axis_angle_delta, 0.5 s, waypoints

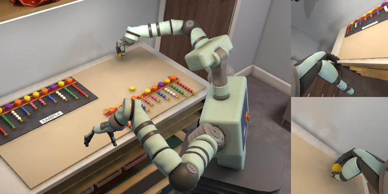R 673 -429 49, 0 0 -100, 70 -71 0, 23, tips 12 20 105, 18 55 106, 4 57 105. L 476 373 181, 0 0 -100, -96 -29 0, 81, tips 13 10 103, 18 -89 104, 3 -90 105. Base. Camera 112 1371 1227, 17 -77 -61, -96 -28 9

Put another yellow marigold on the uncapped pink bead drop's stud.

right position: -7.1 9.7 2.2; rotation: 0.05 0.15 -0.99 1.6; gripper: 0.7; thumb: 0.1 1.3 -0.3; index: -0.1 -0.9 -0.3; middle: 0.0 -0.4 -0.1
left position: -0.1 0.0 0.0; rotation: -0.43 -0.89 -0.15 0.1
base: 0.0 0.0 0.0
